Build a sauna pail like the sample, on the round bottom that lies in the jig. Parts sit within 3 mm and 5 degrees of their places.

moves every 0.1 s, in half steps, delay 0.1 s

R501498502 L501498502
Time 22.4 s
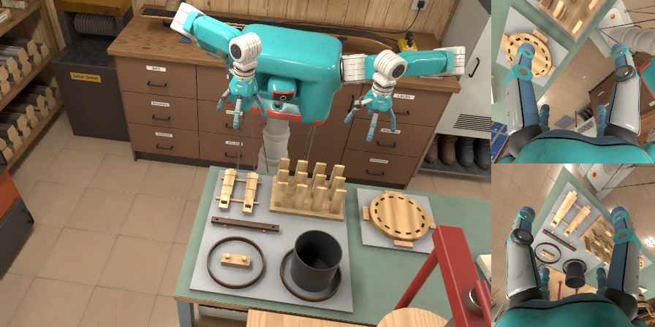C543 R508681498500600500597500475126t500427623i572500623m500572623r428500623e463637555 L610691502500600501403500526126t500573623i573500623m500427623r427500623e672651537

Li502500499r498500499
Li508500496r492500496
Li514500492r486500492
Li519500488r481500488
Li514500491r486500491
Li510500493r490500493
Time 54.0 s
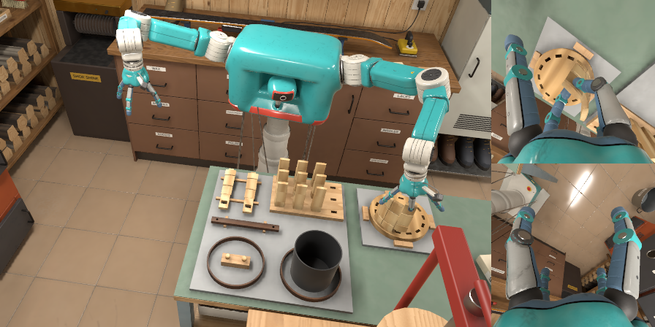C543 R422694526500600500403500525126t500427623i572500623m500572623r428500623e410660595 L638726447522597493467500406005t500508622i585500618m500490622r415500618e656662516

L501508502
L501508502
L498508501
L498508501
L501508502
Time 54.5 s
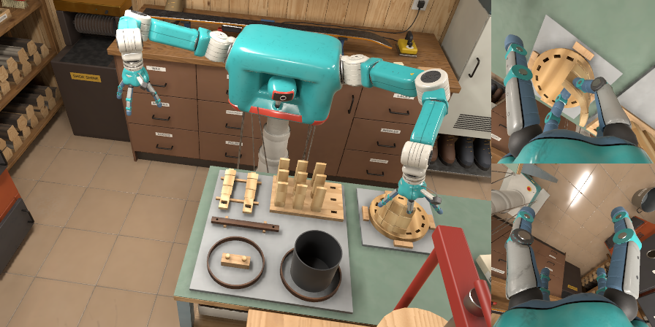C543 R422694526500600500403500525126t500427623i572500623m500572623r428500623e410660595 L638729447522597493467500406005t500508622i585500618m500490622r415500618e656663516

L501506504
hold
L501502502
hold
hold
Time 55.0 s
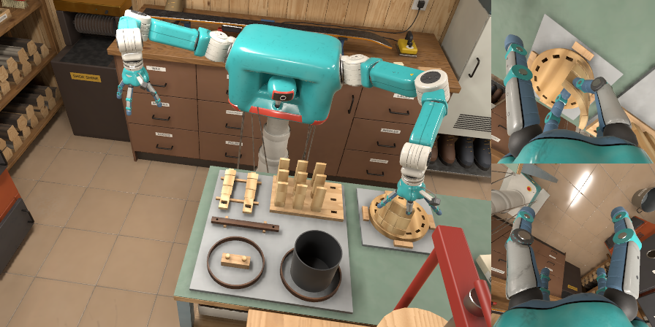C543 R422694526500600500403500525126t500427623i572500623m500572623r428500623e410660595 L638730447522597493467500406005t500508622i585500618m500490622r415500618e656664516

L501498502
hold
hold
hold
L501498502
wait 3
Lt500482488m500526481
Lt500494497m500509496
Lt500501500m500499500
Lt500502500m500498500
Lt500503499m500498499
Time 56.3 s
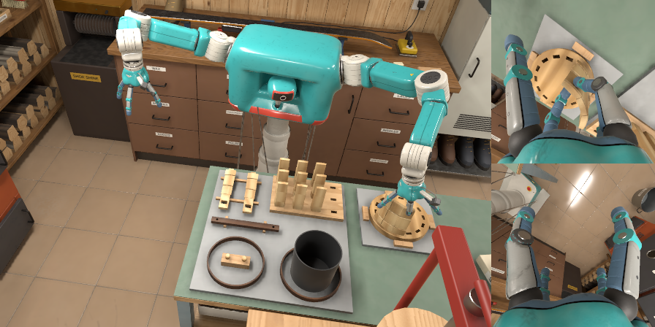C543 R422694526500600500403500525126t500427623i572500623m500572623r428500623e410660595 L638730447522597493467500406009t500510623i585500618m500488623r415500618e656664516

hold
Lm500499500
Lt500501500i502500499r498500499
L501492502t500506501i506500496m500494501r494500496
L501482502t500507501i508500494m500494501
L499466503
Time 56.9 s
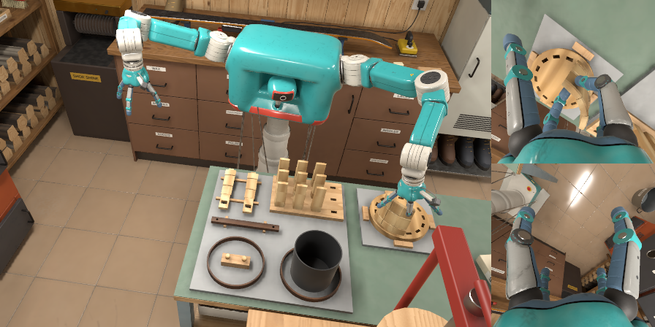C543 R422694526500600500403500525126t500427623i572500623m500572623r428500623e410660595 L638730447522597493467500406015t500514622i587500616m500486622r414500617e656664516

L494442507501500502500i506500495m500497501r493500494
L481432518502498506500m500498500
L452454542502494510500i503500497r494500495
L422484566503494514500i503500497
L411500576505492518500i503500497
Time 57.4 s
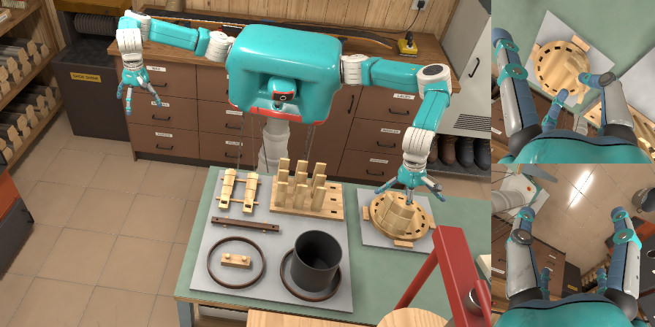C543 R422694526500600500403500525126t500427623i572500623m500572623r428500623e410660595 L632718451518598494469500405026t500520623i593500611m500480623r408500612e657659518

L410506577506490521500r497500498e511490513
L410506577507490523500e509490512
L410506577507490523500e507496508
L410506577507490523500e504496505
L411506576505490524500
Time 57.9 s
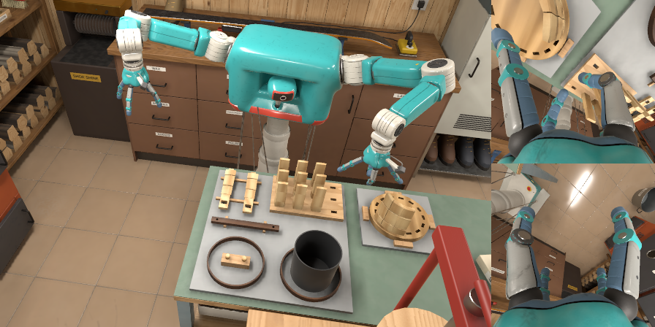C543 R422694526500600500403500525126t500427623i572500623m500572623r428500623e410660595 L607720472499600500477500403026t500520623i593500611m500480623r404500609e660656522

L410504577504492522500
L413506576503492520500
L421506568504494516500
L436508556502496512500
L460516535
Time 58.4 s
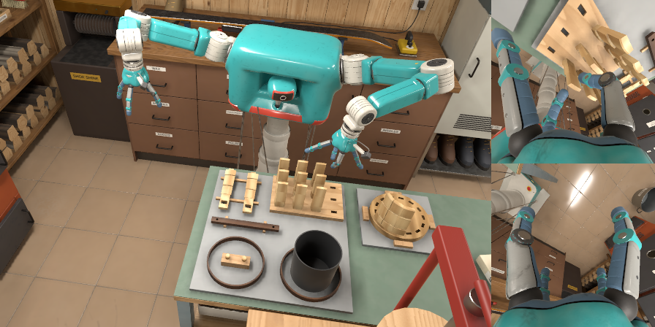C543 R422694526500600500403500525126t500427623i572500623m500572623r428500623e410660595 L583722493481598503485500401026t500520623i593500611m500480623r404500609e658656521

L482522515e488500492
L496516506
hold
hold
hold
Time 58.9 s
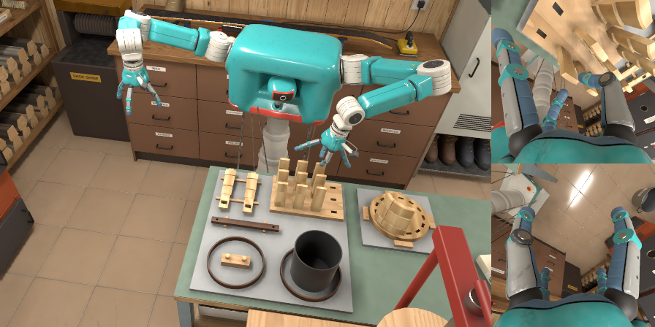C543 R422694526500600500403500525126t500427623i572500623m500572623r428500623e410660595 L577727498478598503486500401026t500520623i593500611m500480623r404500609e656656519

hold
L503508501
L504520505t500497500m500504500
L502524506501500502500t500494498i503500498m500509496r501500501
L501520502t500498500i503500497m500502500r499500500
L501510502t500497501m500503501
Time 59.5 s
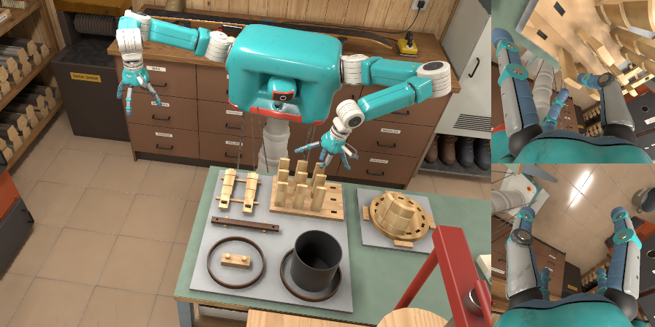C543 R422694526500600500403500525126t500427623i572500623m500572623r428500623e410660595 L578730498478597503486500401020t500517622i593500611m500483622r404500609e656657518

Li502500498
Lt500496501m500503501
Lt500495500m500505500
Lt500495498m500508497r500500499
Lt500486492i496500503m500521488r501500501
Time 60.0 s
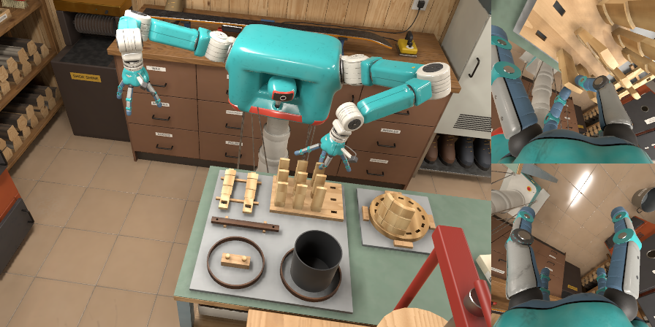C543 R422694526500600500403500525126t500427623i572500623m500572623r428500623e410660595 L578732498477597503486500401012t500512623i596500608m500487623r405500609e656658518

Lt500484490i495500504m500523485r504500504
L501496502t500482489i495500504m500525483r505500504
L501484502t500476482i495500504m500532472r506500504
L500470500t500476481i495500504m500533470r505500504
L500454500t500476481i494500504m500534470r506500504
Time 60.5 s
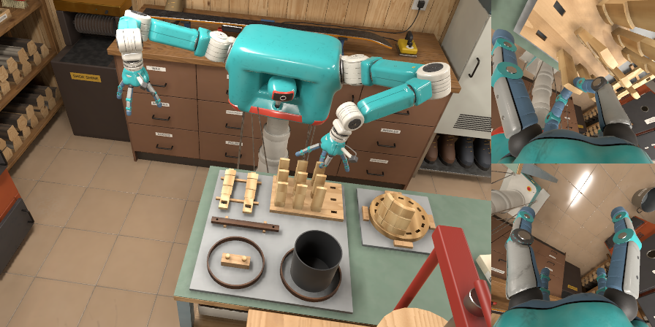C543 R422694526500600500403500525126t500427623i572500623m500572623r428500623e410660595 L578731498477597503486500401005t500509622i591500613m500490622r411500614e656658518

L504440500500504500500i494500504r506500504
L529428491500528500500i494500504r503500502
L558424478499554498500i494500503r503500501
L584438468499574498500i494500503r502500501
L597454463500586500500i494500503r502500501e529508521
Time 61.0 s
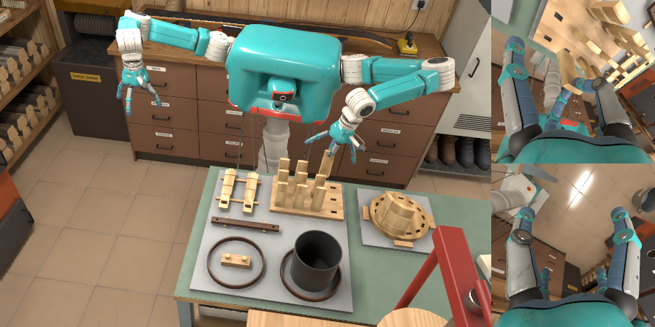C543 R422694526500600500403500525126t500427623i572500623m500572623r428500623e410660595 L582717496478597506471500404005t500509622i583500618m500490622r417500619e660655523

L597464463500592500500i495500502r504500502e518506513
L592468465499596498500
L588470467499596498500
L584470468499596498500
L580470468499596498500r502500501
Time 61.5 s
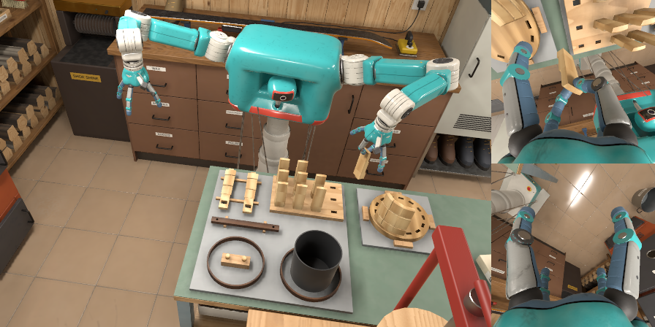C543 R422694526500600500403500525126t500427623i572500623m500572623r428500623e410660595 L609705485492597521407500464005t500509622i575500621m500490622r422500621e665657526

L577468466502596499500
L577470460502594499500e492496495
L575470454499594498500e490490495
L572468447497596499500e487488494
L570468437500596500500e480482493
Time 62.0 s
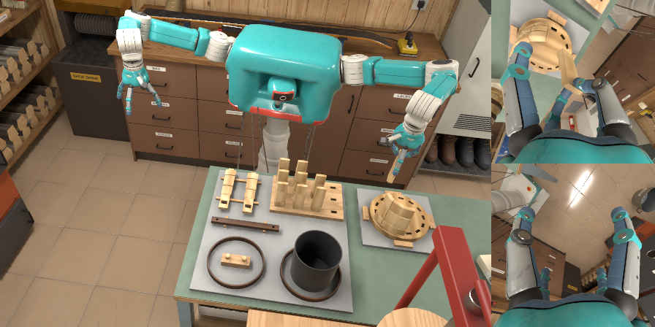C543 R422694526500600500403500525126t500427623i572500623m500572623r428500623e410660595 L631697474511597520413500549005t500509622i575500622m500490622r423500622e664657525

L573478427500594500500e476486488
L571496422499590498500e478500483
L550540428499574498500
L523582438499554498500
L502602454499530498500
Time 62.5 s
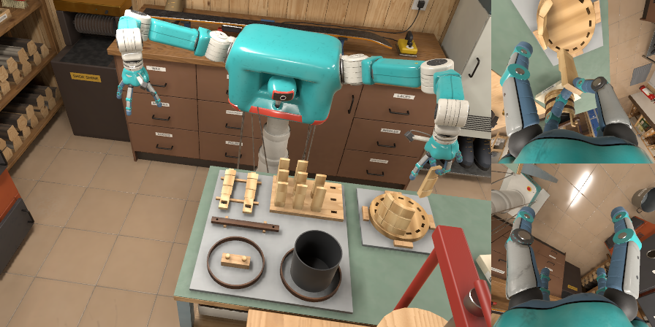C543 R422694526500600500403500525126t500427623i572500623m500572623r428500623e410660595 L649696454522597505476500597005t500509622i575500622m500490622r423500622e658656520

L487600471498512501500
L485576484
L491548493
L495522498
hold
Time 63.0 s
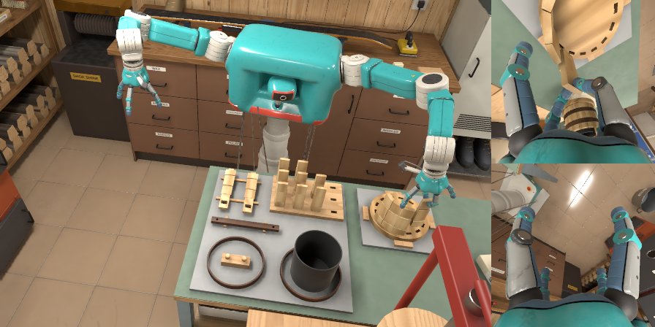C543 R422694526500600500403500526126t500427623i572500623m500572623r428500623e410660595 L648719446523597502490500600005t500509622i575500622m500490622r424500622e656666515

hold
L501496502
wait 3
L501500502
L498504501
L498506501
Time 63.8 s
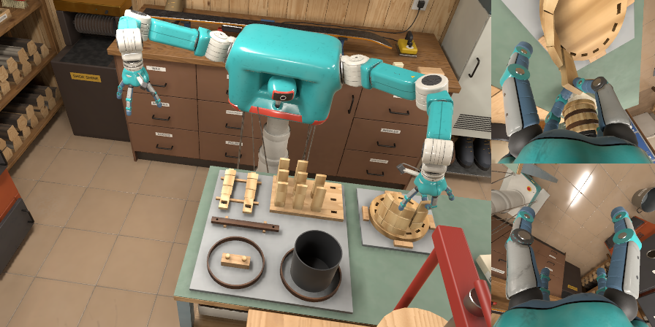C543 R422694526500600500403500525126t500427623i572500623m500572623r428500623e410660595 L647721446523597502490501600005t500509622i575500622m500490622r424500622e656667515

L498508501
L498508501
L498508501
L498508501
L498508501
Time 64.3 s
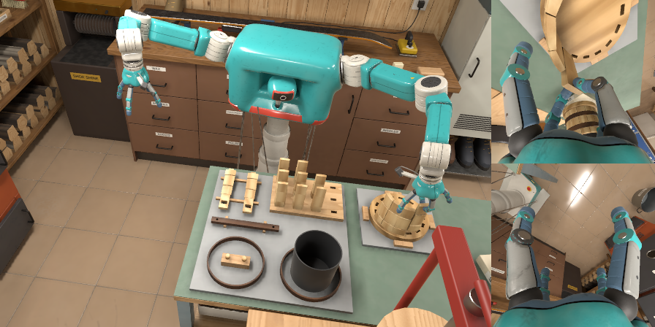C543 R422694526500600500403500525126t500427623i572500623m500572623r428500623e410660595 L647724446523597502490501600005t500509622i575500622m500490622r424500622e656668514

L500508500
L500508500
L501508502
L501508502
L501508502
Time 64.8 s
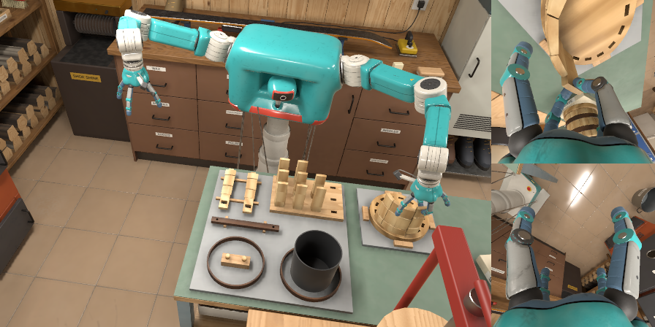C543 R422694526500600500403500525126t500427623i572500623m500572623r428500623e410660595 L646727445523597502490501600005t500509622i575500622m500490622r424500622e656669514

L501508502
L501508502
L501508502
L499506503
L499502503t500477483m500534469r501500500
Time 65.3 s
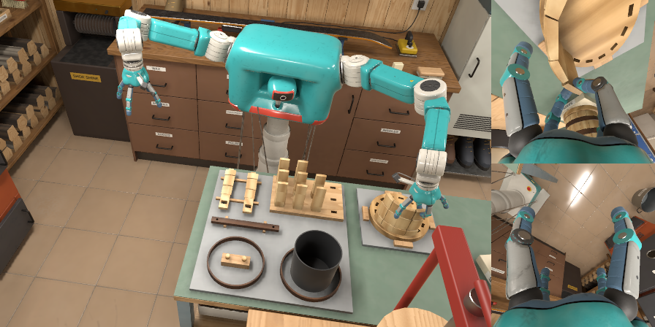C543 R422694526500600500403500525126t500427623i572500623m500572623r428500623e410660595 L646730445523597502490501599005t500509622i575500622m500490622r424500622e656670514

L501502502
hold
hold
L501498502
hold
hold
hold
L501498502
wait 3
Lt500479485m500532473
Lt500490494m500517490
Lt500501500m500500501
Lt500501500m500498500
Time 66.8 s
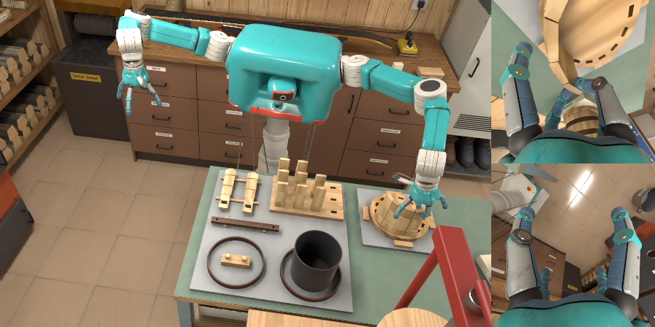C543 R422694526500600500403500525126t500427623i572500623m500572623r428500623e410660595 L646730445523597502490501600006t500510622i575500622m500490622r425500622e656670514

Lt500502500m500497500
Lm500498499
Lt500502500i503500499r497500499
hold
L501496502t500502500i509500496m500498500r491500495
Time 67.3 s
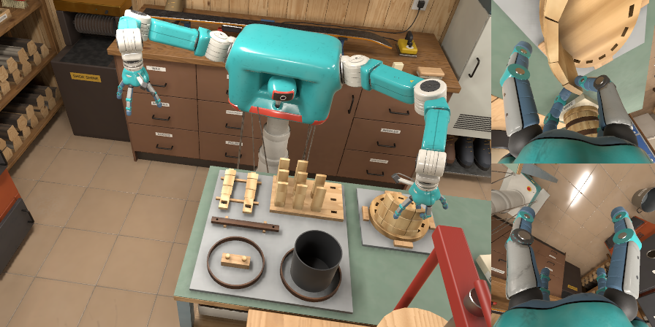C543 R422694526500600500403500525126t500427623i572500623m500572623r428500623e410660595 L646730445523597502490501600012t500513622i576500621m500487622r423500621e656670514

L501486502t500506501i513500492m500494501r489500493
L501472502t500506501i513500492m500494501r489500493
L493450505500490500500i510500493m500495501r489500492
L484428508500474500500t500502500i507500495r491500494
L457444523500450500500t500501500i505500496
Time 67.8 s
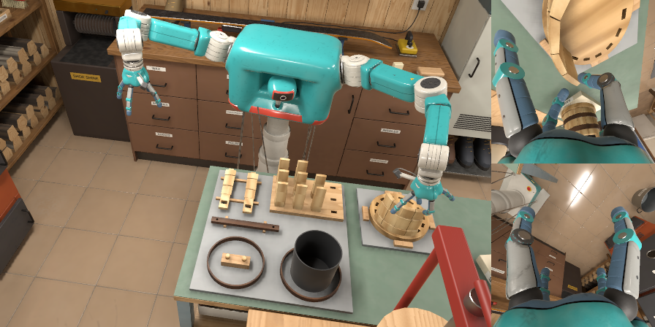C543 R422694526500600500403500525126t500427623i572500623m500572623r428500623e410660595 L645723446523597503484500599025t500519623i592500612m500481623r409500612e656668514

L425478539500426500500t500501500r497500497
L415498545500412500500r499500499
L421504545500406500500i501500499r499500499
L426504541501404502500e488492496
L431504539501404502500
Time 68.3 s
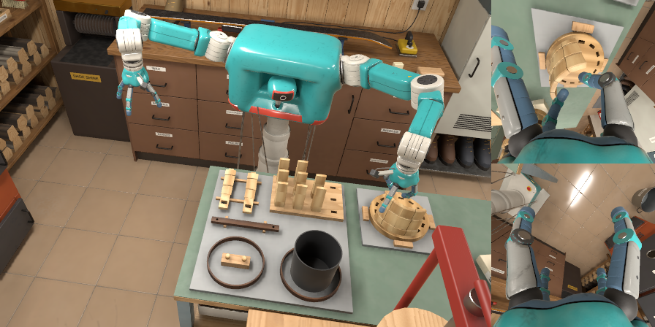C543 R422694526500600500403500525126t500427623i572500623m500572623r428500623e410660595 L626719456515597518422501562026t500520623i596500609m500480623r404500609e651665512

L435502538500406500500
L437502537500406500500
L435502538498404501500
L433502538498404501500
L433502538501404502500e514484514
